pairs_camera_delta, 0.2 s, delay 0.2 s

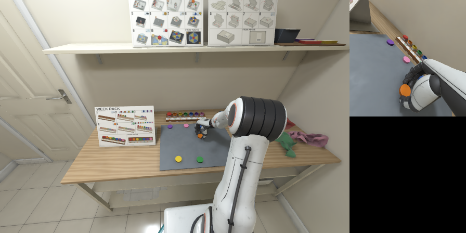R 208 148 941, 0 78 63, -38 -58 72, 37, tips 21 35 177, 34 93 178, 9 94 178, -14 58 94, -30 56 85. Base. Camera 737, 0 -78 -63

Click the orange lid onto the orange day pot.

position x=+0 y=+2 z=+2 rotation rx=+0.2 ry=-0.1 rz=+0.0 grip=-15 thumb thumb_x=+1 thumb_y=+6 thumb_z=-1 index index_x=-1 index_y=-2 index_z=-1 middle middle_x=+0 middle_y=-3 middle_z=-1 ring ring_x=+0 ring_y=+0 ring_z=-4 little little_x=+1 little_y=+0 little_z=-4
